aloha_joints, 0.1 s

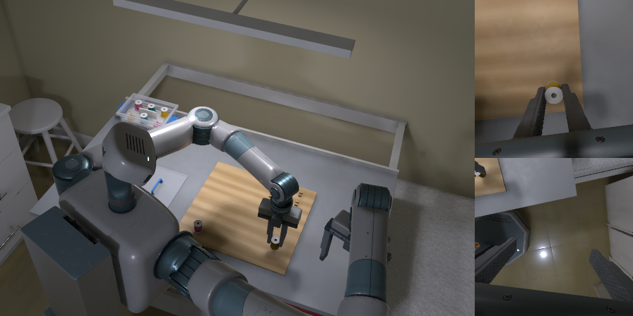R joints 24 113 2 120 -58 101 -151, 334 -504 362, 0 0 -100, 0 -100 0, 128. L joints 90 -10 -96 88 -90 83 117, 481 -203 72, 0 0 -100, 34 -94 0, 28. Torso joints 678. Base. Camera -430 -724 1431, 57 44 -69, 64 -77 4
[1.571, -0.167, -1.682, 1.532, -1.572, 1.457, 2.041, 0.22, 0.423, 1.974, 0.028, 2.099, -1.004, 1.766, -2.639, 1.00, 0.678, 0.000, 0.000, 0.000]

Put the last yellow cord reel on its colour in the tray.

[1.636, -0.055, -1.629, 1.647, -1.513, 1.502, 2.041, 0.00, 0.420, 1.975, 0.030, 2.100, -1.003, 1.765, -2.638, 1.00, 0.678, 0.000, 0.000, 0.000]
